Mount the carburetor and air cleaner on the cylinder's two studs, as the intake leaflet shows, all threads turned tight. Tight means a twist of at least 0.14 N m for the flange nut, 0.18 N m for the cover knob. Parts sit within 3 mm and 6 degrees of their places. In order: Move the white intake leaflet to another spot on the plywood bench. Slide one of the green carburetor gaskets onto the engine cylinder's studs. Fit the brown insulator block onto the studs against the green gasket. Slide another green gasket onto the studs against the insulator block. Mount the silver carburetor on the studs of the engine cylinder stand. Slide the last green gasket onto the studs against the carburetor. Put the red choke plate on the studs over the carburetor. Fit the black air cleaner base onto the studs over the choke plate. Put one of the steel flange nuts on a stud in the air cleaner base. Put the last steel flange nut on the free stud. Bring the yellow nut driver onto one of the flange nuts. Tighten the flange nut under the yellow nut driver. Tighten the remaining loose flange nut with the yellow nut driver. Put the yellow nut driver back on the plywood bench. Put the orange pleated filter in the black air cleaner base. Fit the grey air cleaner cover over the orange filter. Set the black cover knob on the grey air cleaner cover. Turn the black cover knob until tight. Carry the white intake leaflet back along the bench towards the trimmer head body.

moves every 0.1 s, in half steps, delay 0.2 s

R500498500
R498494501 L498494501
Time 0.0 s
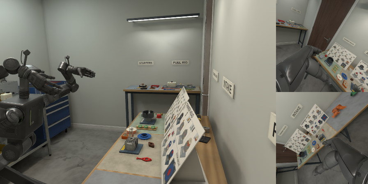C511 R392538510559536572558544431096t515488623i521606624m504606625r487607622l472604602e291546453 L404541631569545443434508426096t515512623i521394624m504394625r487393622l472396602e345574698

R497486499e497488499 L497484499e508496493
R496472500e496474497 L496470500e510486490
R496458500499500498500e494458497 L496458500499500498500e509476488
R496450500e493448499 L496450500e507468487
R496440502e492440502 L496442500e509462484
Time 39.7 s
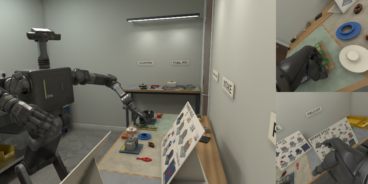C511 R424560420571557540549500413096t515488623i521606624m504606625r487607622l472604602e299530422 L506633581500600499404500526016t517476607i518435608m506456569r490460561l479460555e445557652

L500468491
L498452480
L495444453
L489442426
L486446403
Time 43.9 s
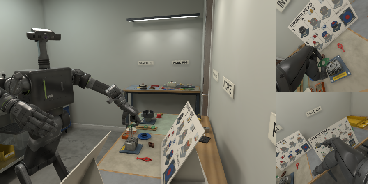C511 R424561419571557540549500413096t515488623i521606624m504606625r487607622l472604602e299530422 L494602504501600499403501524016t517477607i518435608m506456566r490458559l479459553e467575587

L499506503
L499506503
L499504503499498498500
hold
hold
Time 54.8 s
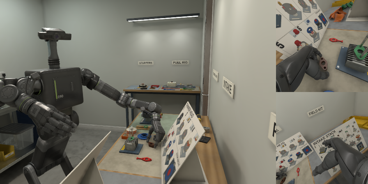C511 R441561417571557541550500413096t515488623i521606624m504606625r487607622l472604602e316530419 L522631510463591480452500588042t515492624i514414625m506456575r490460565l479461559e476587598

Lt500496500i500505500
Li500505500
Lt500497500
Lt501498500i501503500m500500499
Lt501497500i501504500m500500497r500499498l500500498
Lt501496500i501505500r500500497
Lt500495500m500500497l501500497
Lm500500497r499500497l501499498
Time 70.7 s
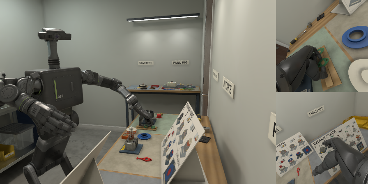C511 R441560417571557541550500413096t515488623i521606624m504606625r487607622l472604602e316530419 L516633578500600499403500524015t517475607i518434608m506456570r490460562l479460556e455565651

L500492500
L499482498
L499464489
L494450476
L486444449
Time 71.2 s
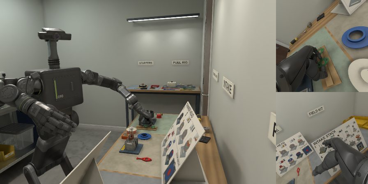C511 R441560417571557541550500413096t515488623i521606624m504606625r487607622l472604602e316530419 L516631578500600499403500523015t517475607i518434608m506456567r490459560l478459554e455564651

L476444424
L470446404e534566441
L469446398
L468448396503502501500
L467450395
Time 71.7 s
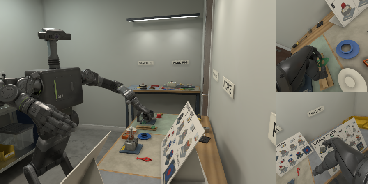C511 R441560417571557541549500413096t515488623i521606624m504606625r487607622l472604602e316530419 L511619563500600499403500524015t517475607i518434608m506456567r490459560l478459554e461574642

L467450395500502500500
L467450397
L467448397500502500500
L467450399
L469454403
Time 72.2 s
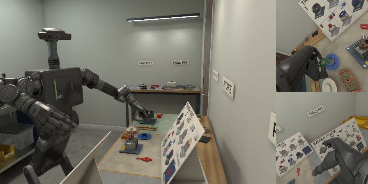C511 R441560417571557541549500413096t515488623i521606624m504606625r487607622l472604602e316530419 L503607538500600500403500525015t517475607i518434608m506456567r490459560l478459554e471586616

L472460411e528498393
L477472426
L483484443
L489494467
hold
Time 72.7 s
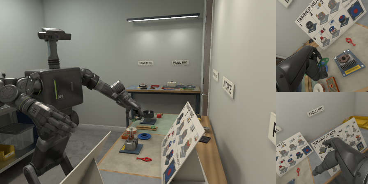C511 R441561416571557541549500413096t515488623i521606624m504606625r487607622l472604602e316530419 L497598517500600500403500525015t517475607i518434608m506456567r490459560l478459554e477586592

L500498500
hold
hold
hold
hold
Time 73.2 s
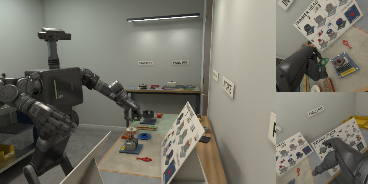C511 R441560417571557541550500413096t515488623i521606624m504606625r487607622l472604602e316530419 L496598514500600500403500525015t517475607i518434608m506456567r490459560l478459554e477586590

L500498504
hold
hold
hold
L493504479500502500500
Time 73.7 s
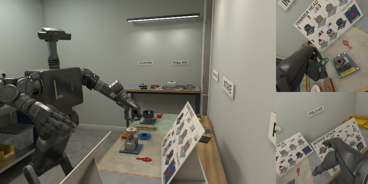C511 R441560417571557541550500413096t515488623i521606624m504606625r487607622l472604602e316530419 L496598514500600500403500525015t517475607i518434608m506456567r490459560l478459554e477586590

L488508457
L485512447499502498500
L488514454
L491516471
L495514487
L499510498
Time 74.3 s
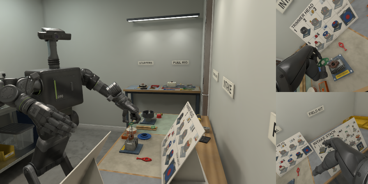C511 R441561416571557541549500413096t515488623i521606624m504606625r487607622l472604602e316530419 L493600505501600500404501526015t517475607i518434608m506456567r490459560l478459554e476588582

hold
hold
L499498503
hold
hold
hold
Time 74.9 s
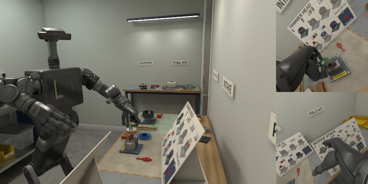C511 R441561417571557541550500413096t515488623i521606624m504606625r487607622l472604602e316530419 L493602504501600500404501526015t517475607i518434608m506456567r490459560l478459554e475589581

L501500502
L501504502
L501506502
L499506503
L499504503
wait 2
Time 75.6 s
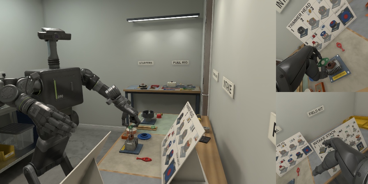C511 R441560417571557541550500413096t515488623i521606624m504606625r487607622l472604602e316530419 L493603504501600500404501526015t517475607i518434608m506456567r490459560l478459554e475589582

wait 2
R502496504505502497500
R504492507513502495500
R505486509526504493500
R508482511535508490500
R510476510547510486500
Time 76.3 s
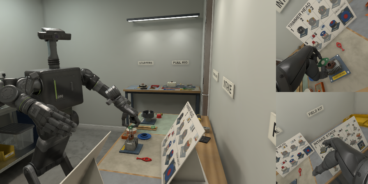C511 R441559417573552544549506413096t515488623i521606624m504606625r487607622l472604602e316531419 L493603504501600500404501526015t517475607i518434608m506456567r490459560l478459554e475589582

R513470511558512482500e502506499
R514460508568514479500
R515454506579516477500
R514446497589518474500
R514442488599520473500
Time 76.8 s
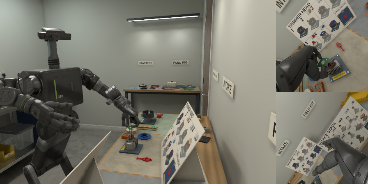C511 R445551419584515553543541420096t515488623i521606624m504606625r487607622l472604602e316533418 L493603504501600500404501526015t517475607i518434608m506456567r490459560l478459554e475589582

R513438477609522470500
R509438466617522468500
R504438452622522465500
R499442439630522463500
R494448426636522462500
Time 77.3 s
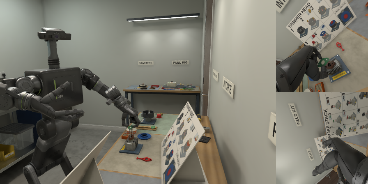C511 R447535411587456523550582471096t515488623i521606624m504606625r487607622l472604602e316536418 L493603504501600500404501526015t517475607i518434608m506456567r490459560l478459554e475589582

R491460416642522459500
R484472408646520454500
R480490406647520451500
R475504404646520450500
R474520407647520447500
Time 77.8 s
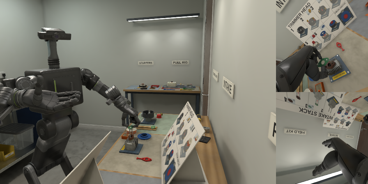C511 R443526385561452437579538548096t515488623i521606624m504606625r487607622l472604602e317539417 L493603504501600500404501526015t517475607i518434608m506456567r490459560l478459554e475589582

R473534414645520443500
R472548424643522440500
R473556435638524440500
R475564445634526440500e507514496
R477568458629530440500e505512497
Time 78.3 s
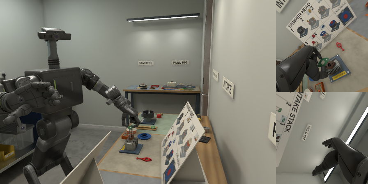C511 R436538366541518410584454529096t515488623i521606624m504606625r487607622l472604602e319543417 L493603504501600500404501526015t517475607i518434608m506456567r490459560l478459554e475589582

R479570470621532443500
R481568483614534446500
R484566491607534450500
R487564501600534454500e508512498
R489560506592534459500e510508497
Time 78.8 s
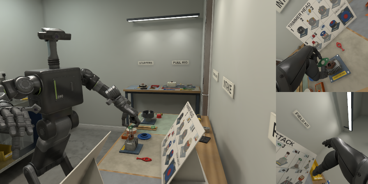C511 R431556360545573448550431447096t515488623i521606624m504606625r487607622l472604602e321547416 L493603504501600500404501526015t517475607i518434608m506456567r490459560l478459554e475589582

R491552512582534466500e504504498
R492544514573532471500e508508498
R494538517564528476500e508508498
R496532518555526479500e506508499
R495528516546522484500e502502499
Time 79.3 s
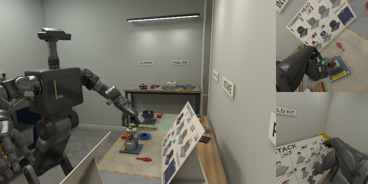C511 R430570363560579489512478403096t515488623i521606624m504606625r487607622l472604602e322549416 L493603504501600500404501526015t517475607i518434608m506456567r490459560l478459554e475589582

R497520515534518488500
R497514511526512493500
R499506510516508496500
R498500505508504498500
hold
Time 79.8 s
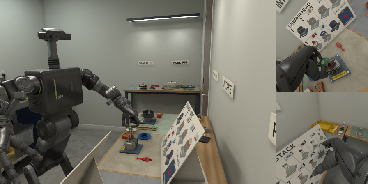C511 R429575366566575500500501400096t515488623i521606624m504606625r487607622l472604602e323550415 L493603504501600500404501526015t517475607i518434608m506456567r490459560l478459554e475589582

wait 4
R500498504
hold
hold
hold
R512462498499498503500 L499504503500498500500
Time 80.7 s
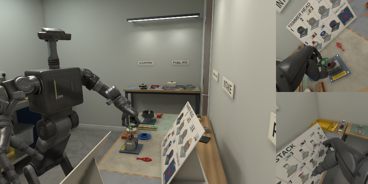C511 R429575366566575501499502400096t515488623i521606624m504606625r487607622l472604602e323550415 L493603504501600500404501526015t517475607i518434608m506456567r490459560l478459554e475589582

R524426494498496505500 L497510504
R536398491499492507500 L497524504
R538396490499492507500 L499532503
R538396490499492507500 L499534503
R534404491497492506500 L499522503i500503498
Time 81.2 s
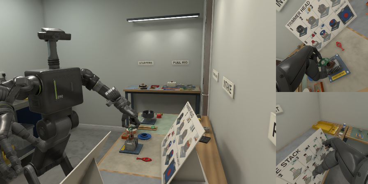C511 R435560365563578503503501400096t515488623i521606624m504606625r487607622l472604602e336556412 L493607504501600500403501525015t517475607i518434608m506456567r490459560l478459554e474591583

R520436496 L497512504t500499500i500501500
R509468500 Lt500501500i500499500
Lt500502500i500498500
Lt500503500i500497500
L498506505t500503500i500497500
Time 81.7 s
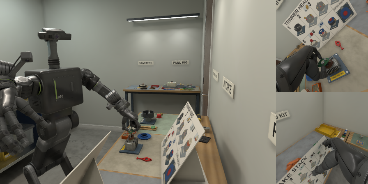C511 R439547363560580504507500400096t515488623i521606624m504606625r487607622l472604602e348554410 L493610503501600500403501526016t517476607i517433608m506456564r490459560l478459554e473592583

Lt499505500i499493500m500501503r500500501l500500501
Lt499506500i499493500m500501506r500501503
Lt499504500m500500507r500501505l500501502
Lm500500507
L500504509i500499499m500500507l500500502e503496505
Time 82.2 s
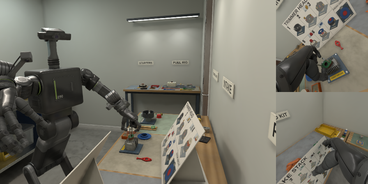C511 R439547363560580504506500400096t515488623i521606624m504606625r487607622l472604602e348554410 L492610503501600500403501526027t516483607i516424608m507457567r490460563l478460555e473592583

L502492508m499500507r500500502l500500502
L502472508m499499508
L504452511496500500500m499498508l500500502
L509440520492500502500m500498506
L518440538481502506500m500500499l501501502
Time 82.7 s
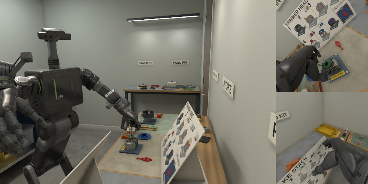C511 R439547363560580504506500400096t515488623i521606624m504606625r487607622l472604602e348554410 L493606504501600500403501526028t516483607i516424607m506456578r490460566l478460558e475590583

L526446556469502510500m500501495
L534458570462502510500m500501495
L536464574460504510500
L537470576460504510500e472498620
L538470573461504512500
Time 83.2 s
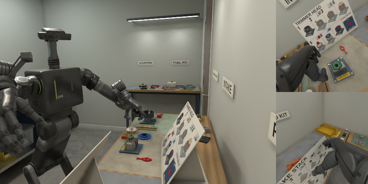C511 R439547363560580504506500400096t515488623i521606624m504606625r487607622l472604602e348554410 L500594516493596474404500528028t516483607i516423607m506456575r490460566l479461560e474590600

L537472571461504512500
L537472571461504512500
R499498503 L536474574461504512500
L536474574459504513500
L538474573459504513500
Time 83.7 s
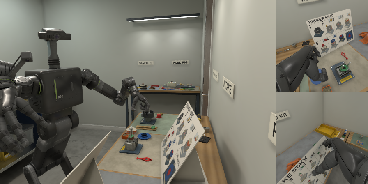C511 R439547363560580504506500400096t515488623i521606624m504606625r487607622l472604602e348554410 L507588530483584449405500531028t516483607i516423607m506456575r490460566l479461560e464588626

L538474573459502513500
L538474570461502512500
L534476566464504513500
L524484544475502509500
hold
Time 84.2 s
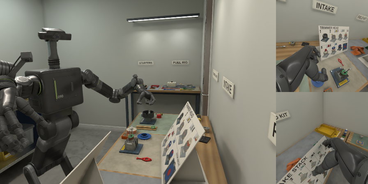C511 R439547363560580504506500400096t515488623i521606624m504606625r487607622l472604602e348554410 L516581546474562426406500533028t516483607i516423607m506456575r490460566l479461560e454588637

hold
hold
hold
L498498501
L498498501
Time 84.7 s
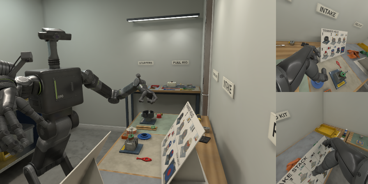C511 R439547363560580504506500400096t515488623i521606624m504606625r487607622l472604602e348554410 L517580548473557423406500533028t516483607i516423607m506456575r490460566l479461560e452589638

R498500501 L496498500
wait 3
R500498500
Ri499500500m500493500r500499500
Ri497500500m500467494r500480501l501492504
Ri495500500m501444473r501448487l503463506
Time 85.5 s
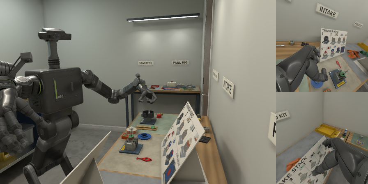C511 R439547363560580504506500400096t515488623i521606624m504602625r487606622l472604602e348554410 L517580548473557423406500533028t516483607i516423607m506456575r490460566l479461560e452589638

Ri495500500m502448456r502437457l507439486
Rm502471460r502457447l506445457
Rm501491477r502485460l505472453
Rm501497492r501498486l501496471
Rm500500495r500500498l500501491
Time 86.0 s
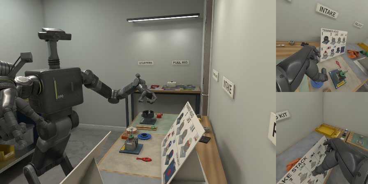C511 R439547363560580504506500400072t515488623i515605624m506544580r490540572l479538570e348554410 L517580548473557423406500533028t516483607i516423607m506456575r490460566l479461560e452589638

Rr500500498l500501497
Rm500501497r500500498
Rr500500498l500500499
Rr500500498
B501501502
B503506509
B505514520
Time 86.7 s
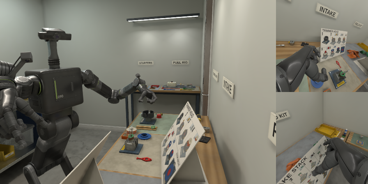C511 R439547363560580504506500400072t515488623i515605624m506544574r490540567l479539560e348554410 L517580548473557423406500533028t516483607i516423607m506456575r490460566l479461560e452589638

B507524533
B510532544
B512539554
B514545564
B515550571
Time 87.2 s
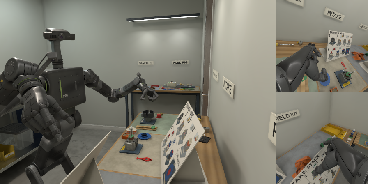C511 R465547377560579510517500401072t515488623i515605624m506544574r490540566l479539560e374554416 L523580569481558420403500523028t516483607i516423607m506456575r490460566l479461560e449589655

B516554576
L498498501 B516557580
B517559583
B517560585
B517558583
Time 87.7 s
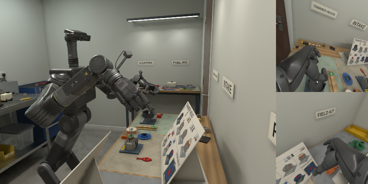C511 R524548425555580526542500409072t515488623i515605624m506544574r490540566l479539560e427554440 L530580625502558418400500497028t516483607i516423607m506456575r490460566l479461560e435589691

B515556579
B515553574
B514548568
B513541560
B511535550
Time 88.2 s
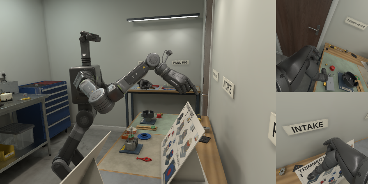C511 R570547493545580540565500424072t515488623i515605624m506544574r490540566l479539560e472554478 L520580687525557422405500470028t516483607i516423607m506456575r490460566l479461560e412589722

B509528540
B507521529
B504512517
hold
hold
